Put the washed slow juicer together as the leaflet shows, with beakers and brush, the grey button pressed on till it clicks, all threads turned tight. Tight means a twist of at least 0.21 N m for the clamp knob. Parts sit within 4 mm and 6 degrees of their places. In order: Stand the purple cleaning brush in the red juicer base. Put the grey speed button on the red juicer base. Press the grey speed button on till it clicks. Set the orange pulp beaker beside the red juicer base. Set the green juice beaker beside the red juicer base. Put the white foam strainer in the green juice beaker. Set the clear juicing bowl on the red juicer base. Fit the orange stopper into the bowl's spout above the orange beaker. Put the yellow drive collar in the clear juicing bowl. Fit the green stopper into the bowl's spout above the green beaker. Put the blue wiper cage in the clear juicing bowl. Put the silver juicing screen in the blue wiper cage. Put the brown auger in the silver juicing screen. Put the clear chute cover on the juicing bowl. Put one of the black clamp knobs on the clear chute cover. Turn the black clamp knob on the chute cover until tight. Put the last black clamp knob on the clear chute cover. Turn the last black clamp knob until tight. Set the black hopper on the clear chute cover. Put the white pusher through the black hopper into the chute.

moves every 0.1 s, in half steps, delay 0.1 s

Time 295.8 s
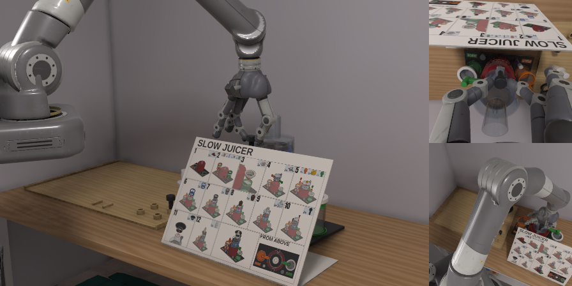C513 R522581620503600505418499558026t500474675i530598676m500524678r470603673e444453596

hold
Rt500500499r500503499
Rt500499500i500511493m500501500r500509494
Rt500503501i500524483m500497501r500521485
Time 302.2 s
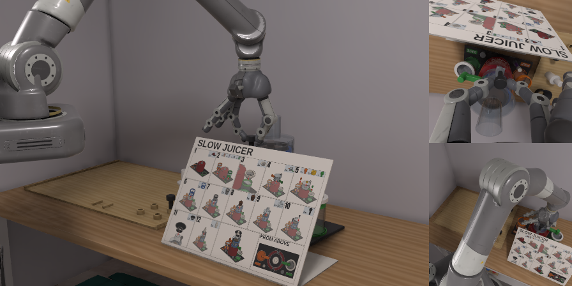C513 R522582620503600505420499560021t500476676i530623659m500521678r470623658e443453597

R500498500502538502500t500529486i500492506m500457476r500491507
R498498500502540502500t500529487i500492506r500492506
R498498500500538500500i500492505
R498498500500522500500i500492505r500499501
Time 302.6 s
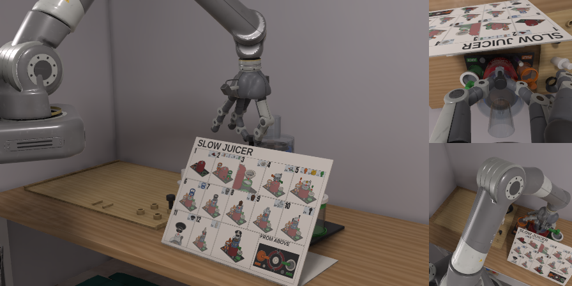C513 R522582620503600505442497581020t500477675i530613666m500520677r470609670e442454600

Ri500492505
Ri500492505
Ri500492505
Rt500528487i500492504r500499500
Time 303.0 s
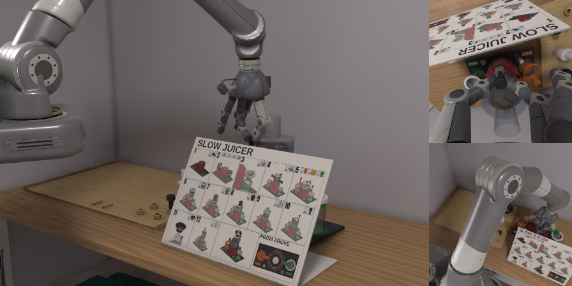C513 R522582620503600505447497585019t500477675i530602673m500520677r470609670e442454600

hold
R498498500500496500500t500515495i500499500m500477491r500501500
R498498500500492500500t500500501i500504498m500499500r500501500
R498498500500478500500t500498500m500501500r500499501
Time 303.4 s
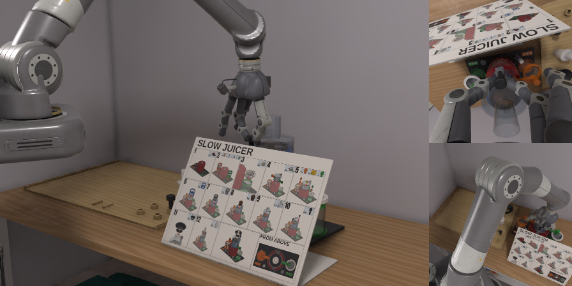C513 R522582620503600505445498584020t500477675i530597675m500521678r470608670e442454599

R498500500498458498500t500498500m500502500r500500501
R500500500498446498500t500497499m500503499
R500500500498444498500
R502500500498458498500
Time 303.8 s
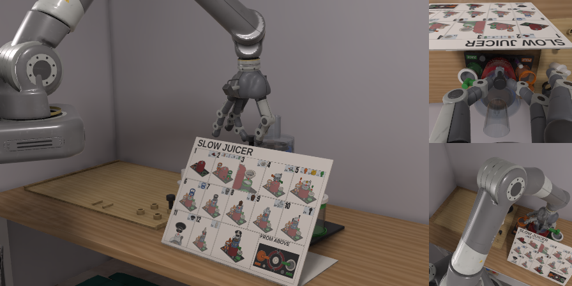C513 R522581620503600505421499562027t500473675i530601673m500523678r470608670e444453596

R500500500500480498500i500503498m500502500r500503498
Ri500513492r500510493
Rt500499501i500516490m500502501r500510492
Ri500515489r500506495
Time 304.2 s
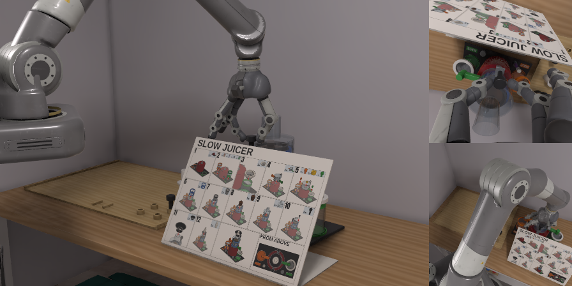C513 R522581620503600505413500550030t500472675i530608669m500525677r470612668e444453594

Rt500507501i500513489m500493501r500511490
R500498500t500503500i500508493m500495499
R500498500500504500500t500513496i500501500m500480493r500509493e496502509
R500498500500506502500t500503499i500503498m500496499r500508493
